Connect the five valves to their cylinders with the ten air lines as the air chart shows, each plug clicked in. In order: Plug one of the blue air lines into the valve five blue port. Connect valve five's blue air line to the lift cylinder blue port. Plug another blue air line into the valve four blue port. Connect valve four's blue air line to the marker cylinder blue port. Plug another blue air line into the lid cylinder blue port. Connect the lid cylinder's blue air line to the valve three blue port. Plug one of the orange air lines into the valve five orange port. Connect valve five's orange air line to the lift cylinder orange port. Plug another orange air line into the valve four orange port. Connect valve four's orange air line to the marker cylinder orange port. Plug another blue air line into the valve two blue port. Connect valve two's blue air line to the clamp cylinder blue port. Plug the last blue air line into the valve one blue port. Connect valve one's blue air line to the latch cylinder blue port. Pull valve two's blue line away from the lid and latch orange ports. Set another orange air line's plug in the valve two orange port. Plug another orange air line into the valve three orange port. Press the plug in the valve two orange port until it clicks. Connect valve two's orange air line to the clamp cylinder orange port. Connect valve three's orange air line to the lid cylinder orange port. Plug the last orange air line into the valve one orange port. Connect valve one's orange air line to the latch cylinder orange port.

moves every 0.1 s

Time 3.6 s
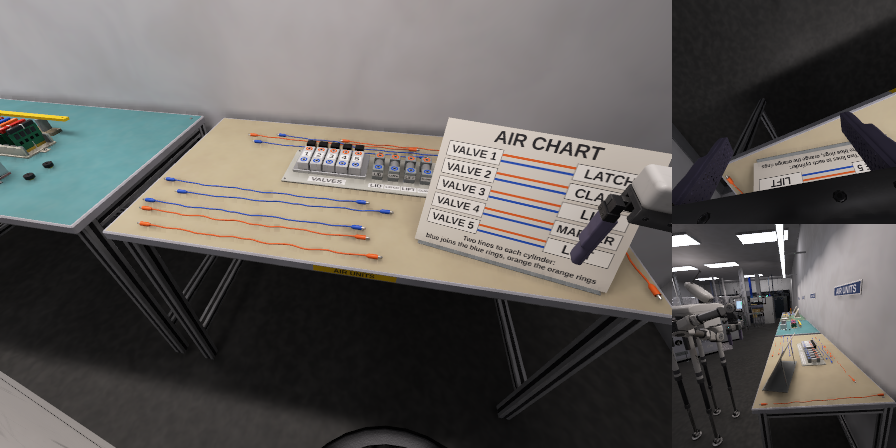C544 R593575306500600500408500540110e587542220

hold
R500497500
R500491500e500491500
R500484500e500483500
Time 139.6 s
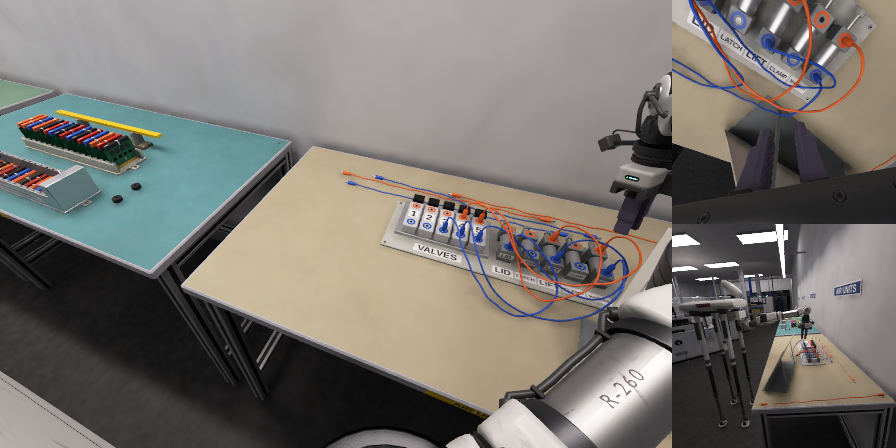C544 R637599349509597477593500537021e585553286

R500502495504514502500
hold
R500500500
hold
hold
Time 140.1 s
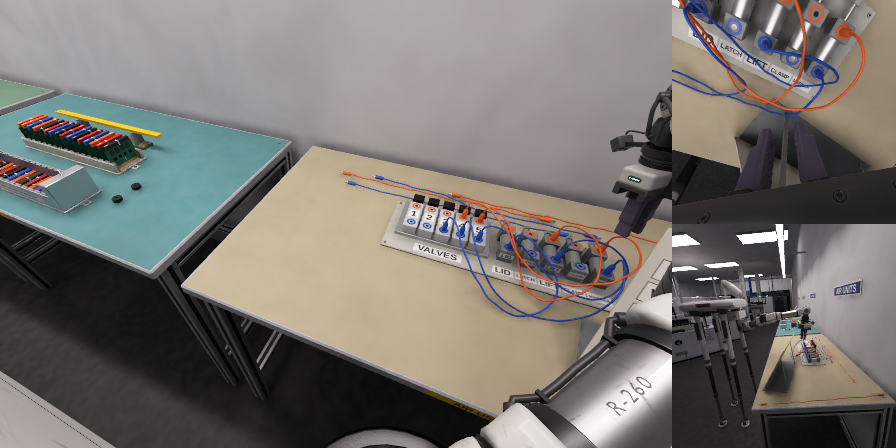C544 R637599348506598479595501530021e586554285

B503501500
B512503500
B525507500
B540511500
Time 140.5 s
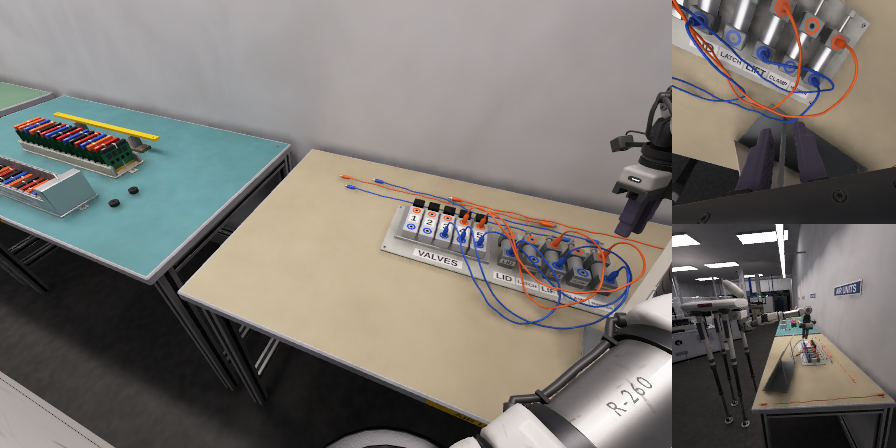C543 R637599349506598479595501530021e585554283

B551515500
B559517500
B564518499
B565518499
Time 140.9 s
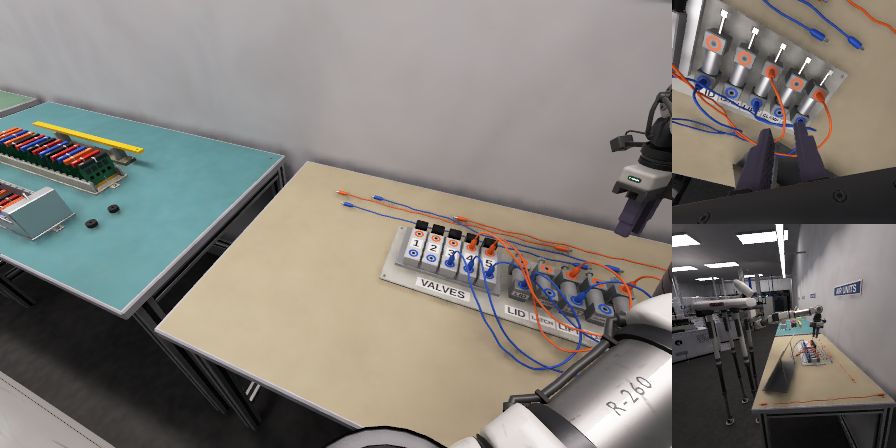C544 R637599348506598479595501530021e585554281

B562518500
B556516500
B547513500
B535510500
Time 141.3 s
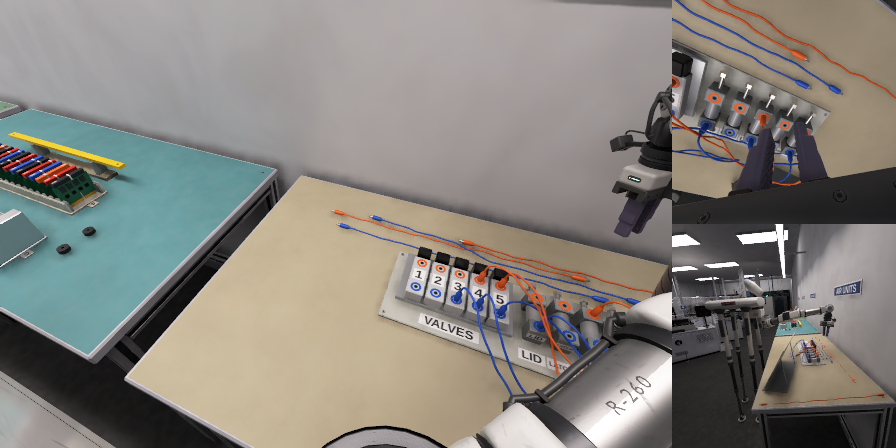C544 R637599348506598479595501530021e585554282

B522506500
hold
hold
hold
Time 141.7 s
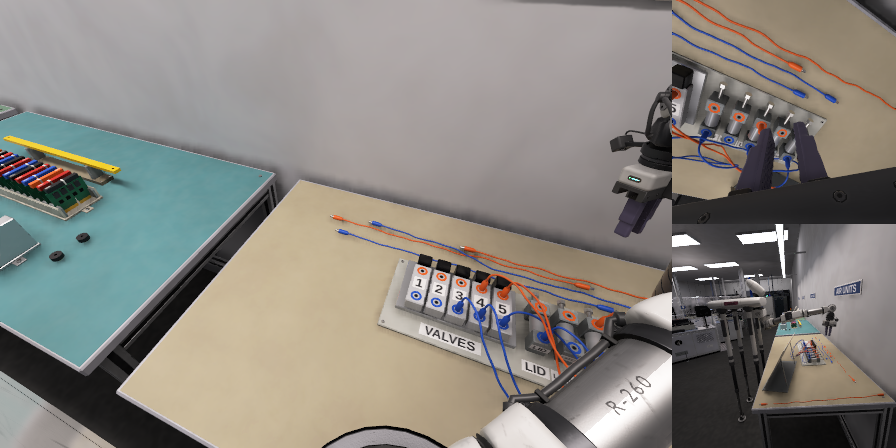C544 R637599348506598479595501530021e586554285

hold
hold
hold
hold
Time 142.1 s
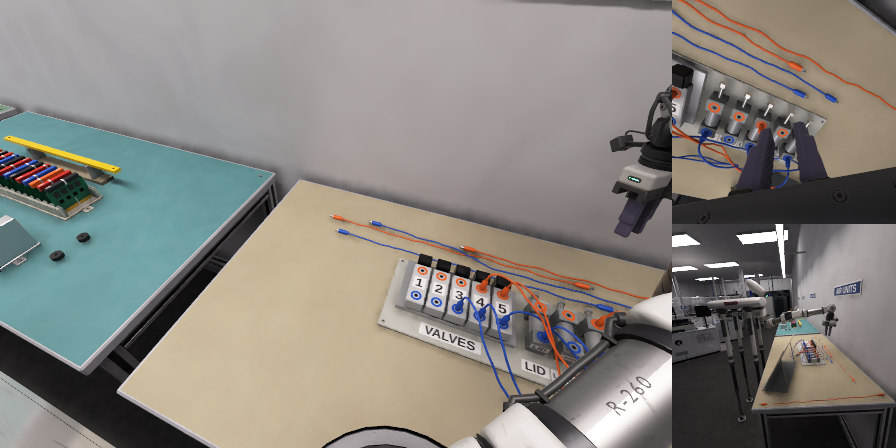C544 R637599348506598479595501530021e586554285

R500502496501508500500
R501504492503518500500
R501506490504529501500
R501507492505537500500
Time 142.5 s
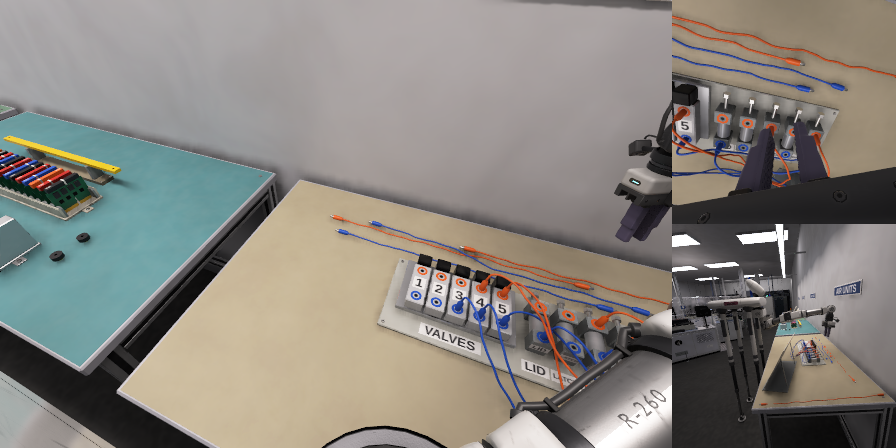C544 R637601346500598482600500502021e587554282

R500509495506542500500
R500510498506544498500
R501511499506544497500
R501512501507544496500
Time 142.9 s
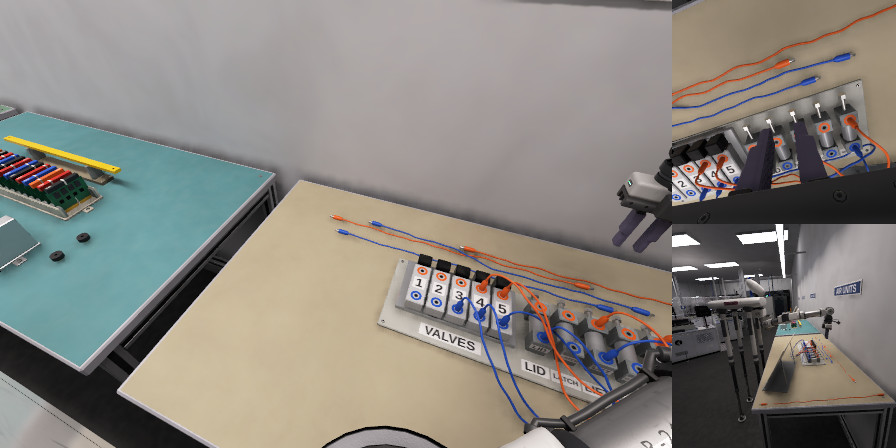C544 R637605345496600492583499445021e590556275

R503514500507543494500
R505516499507543493500
R507519498507542490500
R508521497506541488500
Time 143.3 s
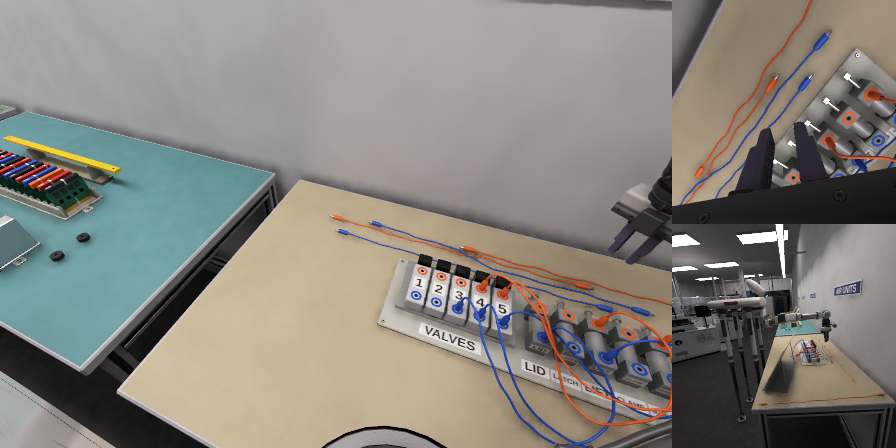C544 R639612344507600502538499408021e594556264

R509522496504540485500
R511523494503539483500
R512526492501537480500
R514528490498535478500
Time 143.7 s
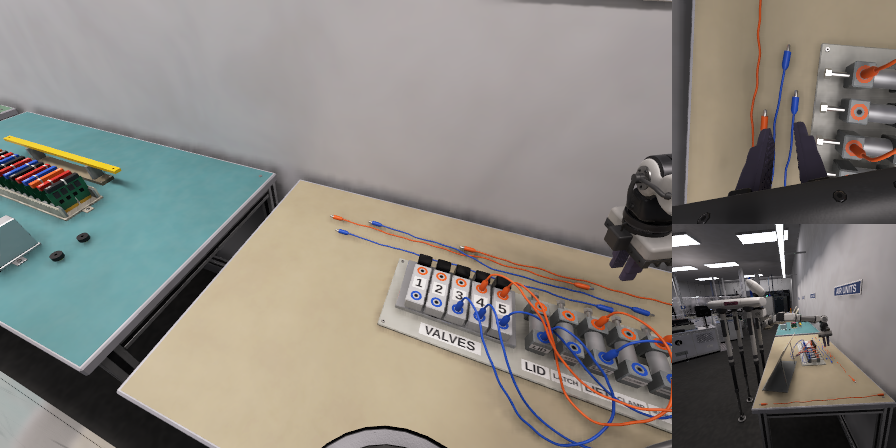C544 R643620342528596497492499400021e594554260

R514530489495529475500
R514532489492522472500
R510528491492512476500
R505520495494504482500
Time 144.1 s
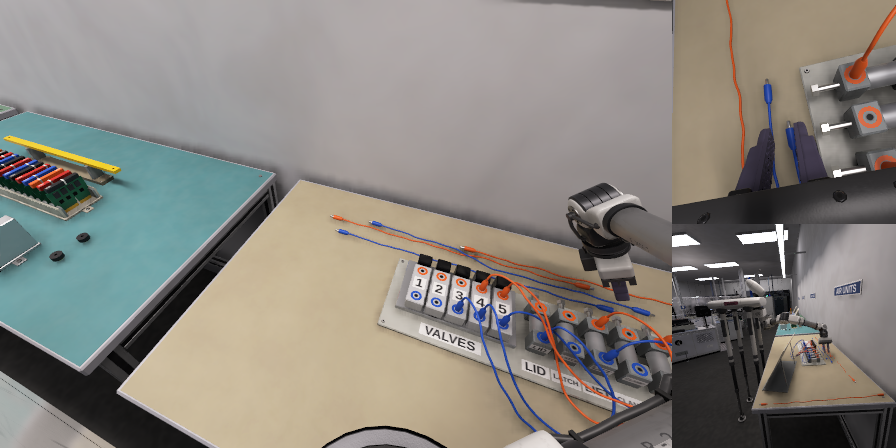C544 R649632338555580476461500408021e592555270

R502510497496501490500
hold
R501500500
hold
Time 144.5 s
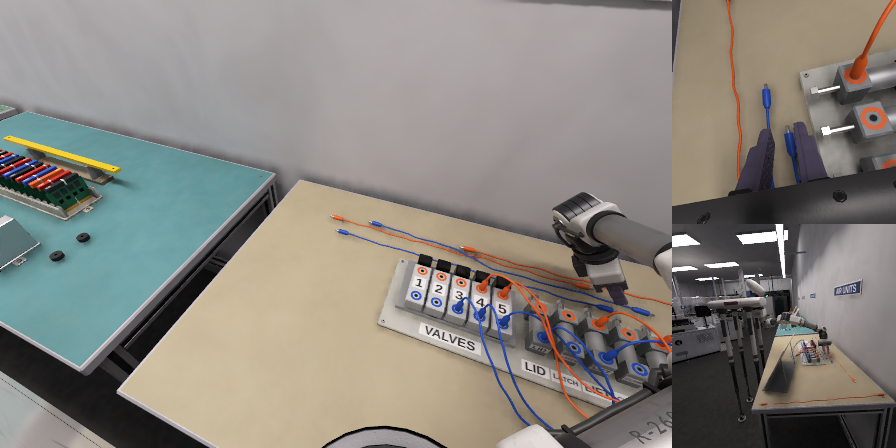C544 R649635337562574473461500408021e591556272

hold
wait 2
R499500499
hold
hold
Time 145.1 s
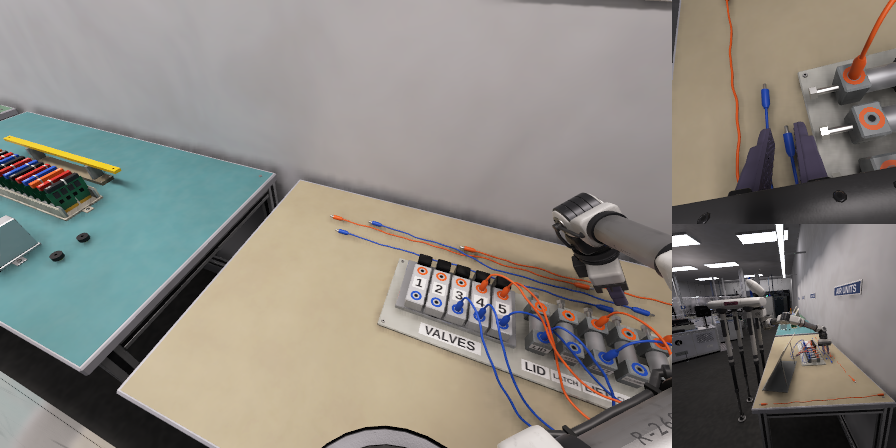C544 R649635337562574473461500408021e592556272

hold
R502510499
R503520499
R500527500
R496525502
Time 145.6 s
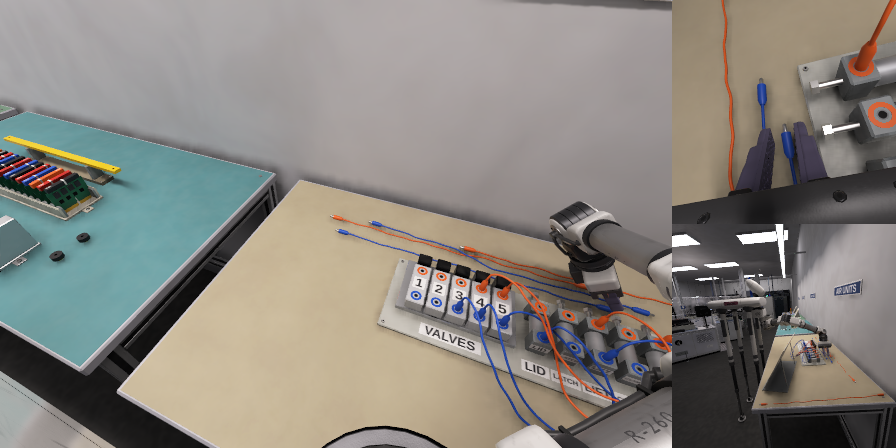C544 R650641337562574473460500408021e592560273

R495518501
R497510501
R500503501
hold
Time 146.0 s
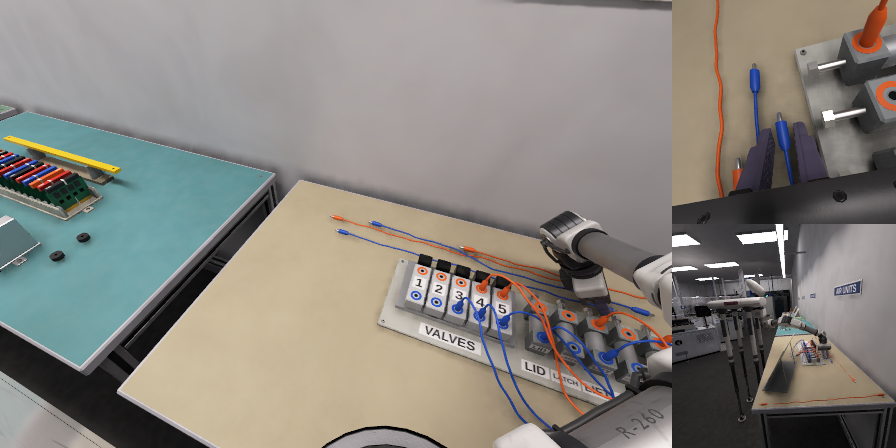C544 R649646337562574473460500408021e592563274

hold
R500501500500500500479
hold
hold
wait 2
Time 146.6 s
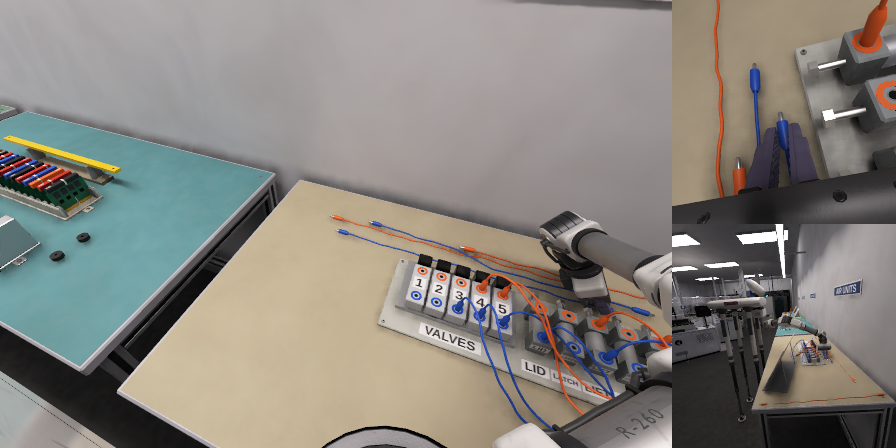C544 R648646337562574473460500408010e592563274

hold
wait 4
R500495500500499500500
R500484500500497501500
R498467500501494503500
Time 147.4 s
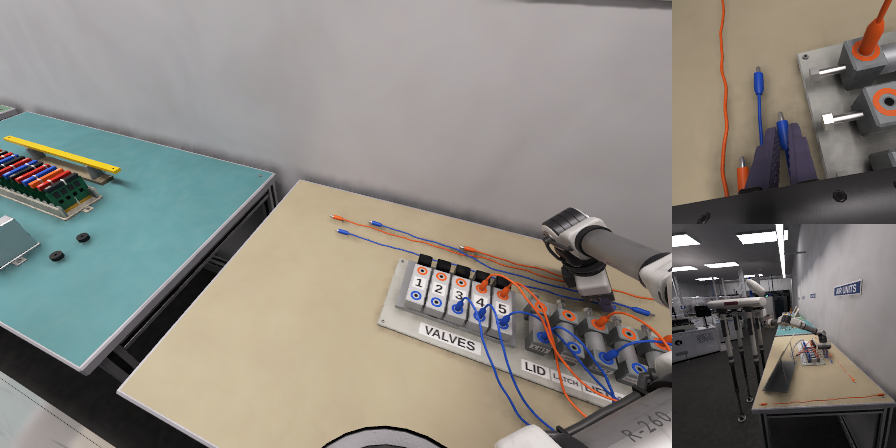C544 R648642337562574475463499407010e592561273

R495454500503490507500
R487450501504486515500e502473462
R477453501505484523500e504484457
R466460501505482529500e504493459
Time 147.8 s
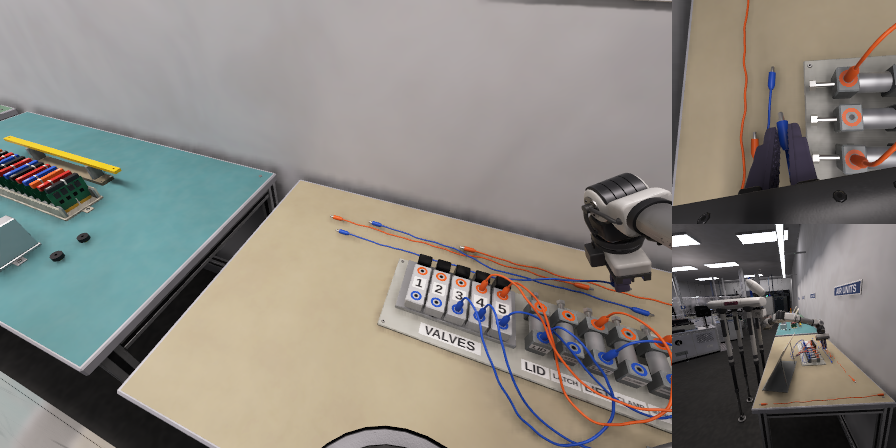C544 R642623338547588490482499402010e593551260

R456466502504481533500e503499470
R448471502502480534500
R442476502500481532500
R440481500498482529500
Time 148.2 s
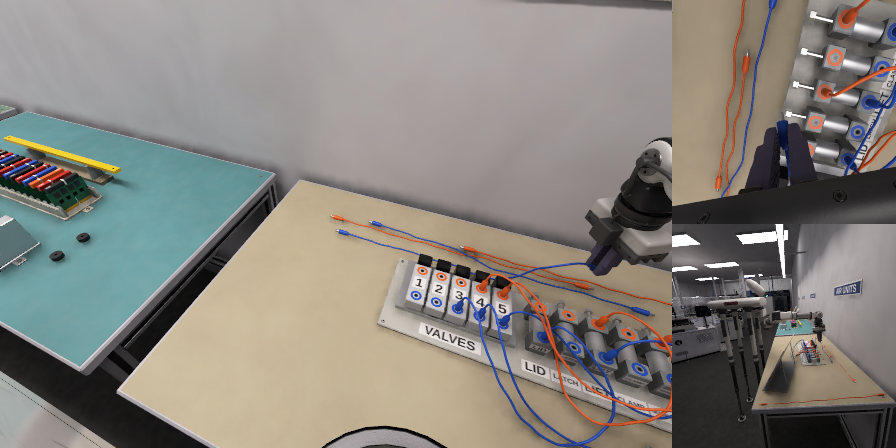C544 R621612338506600500509499400010e594551251

R438483500496482527500
R438485499495482525500
R437487499494483523500e500503514
R437490498493483521500e499502516
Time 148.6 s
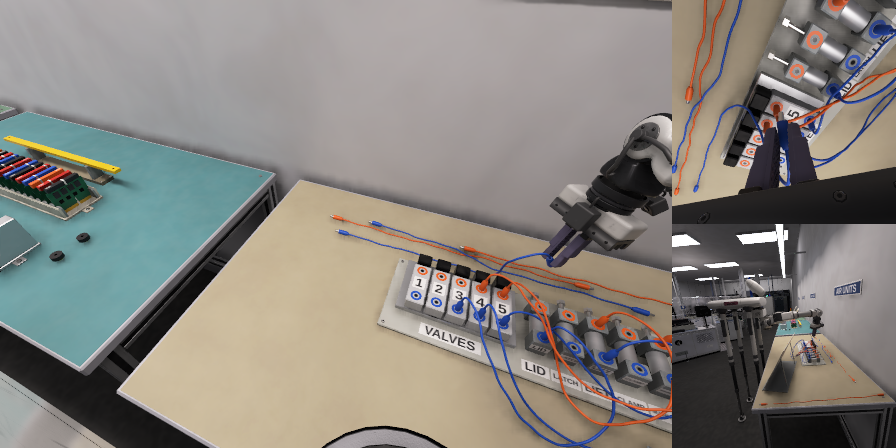C544 R596606338475596491532499405010e594553253

R436491497492483519500e499504518
R435494497491482518500e500511522
R436498496490481516500e499512525
R438508496489480516500e498515529
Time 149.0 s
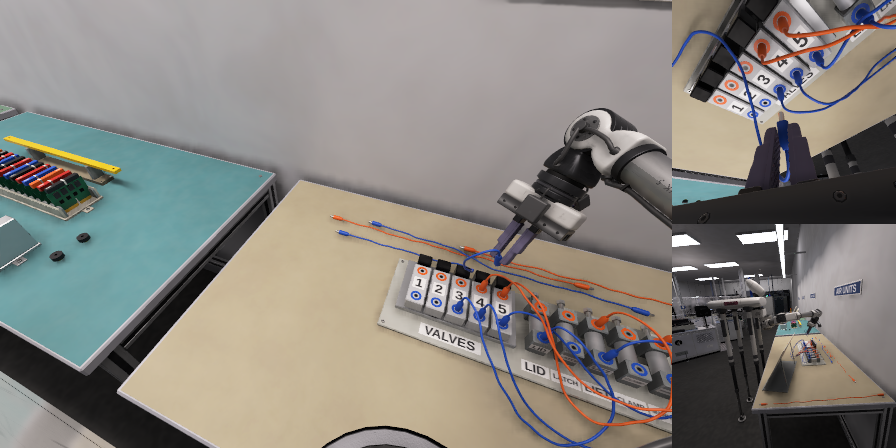C544 R571604336459587471555499417010e594555261

R442518495489479515500e495513534
R453531496488480514500e492510537
R468542497489482511500e490510538
R483544498491486509500e491512532
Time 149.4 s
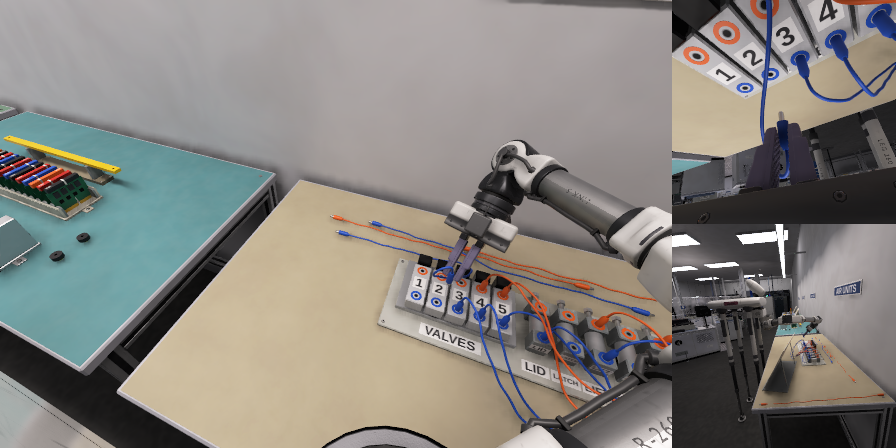C544 R554617335455572447576498435010e591560276

R493539499493492506500e493514524
R499525500496496504500e495508515
R500512500
hold
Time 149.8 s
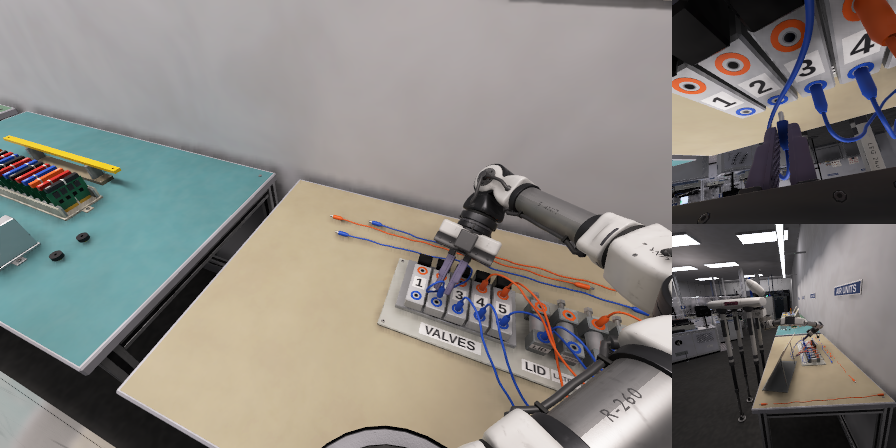C544 R553626335455567441579499439010e589563283

hold
hold
hold
hold
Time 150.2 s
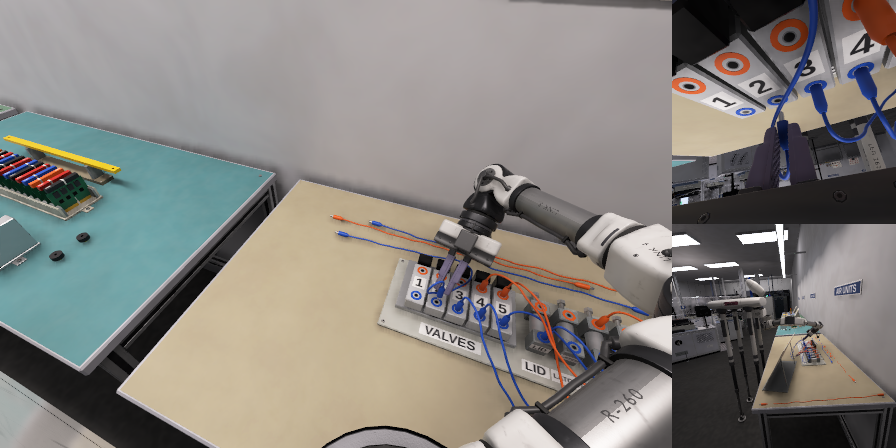C544 R553626335455567441579499439010e589563282

hold
hold
hold
hold
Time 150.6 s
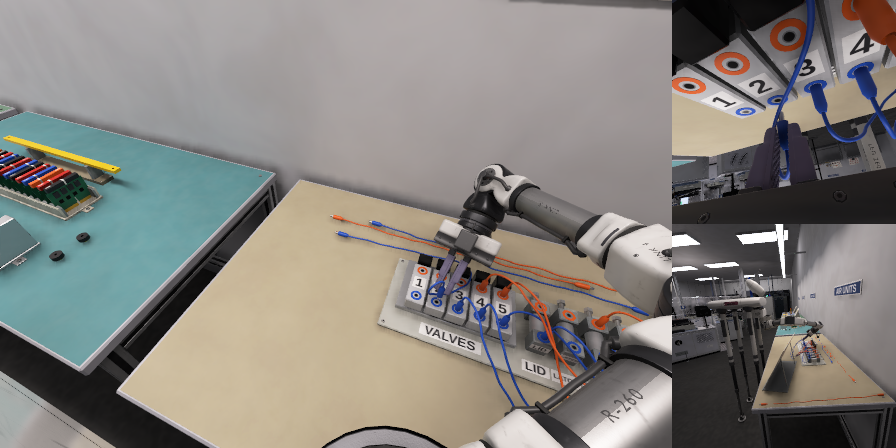C544 R553626335455567441579499439010e589563282

hold
hold
R500504500
R500508501
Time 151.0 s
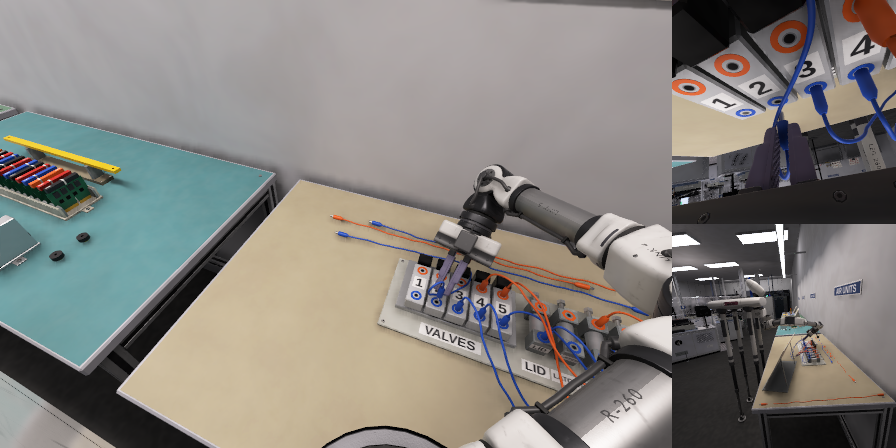C544 R553627335455567441579499439010e589563283

R500510501
R500509501
R500509500
R500509500
